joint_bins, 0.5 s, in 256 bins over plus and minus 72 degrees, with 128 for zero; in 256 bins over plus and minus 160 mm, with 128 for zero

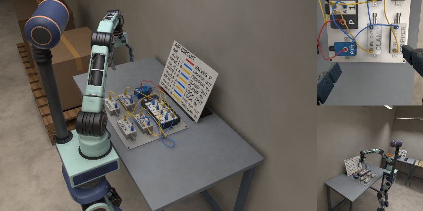R joints -54 44 7 55 -12 89 135, 379 476 265, 4 -17 -98, -97 -25 0, 124. Torso joints 413. Base. Camera -199 -984 1161, 39 69 -61, 88 -48 1

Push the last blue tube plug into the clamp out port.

128 128 128 125 128 130 127 243 128 128 128 128
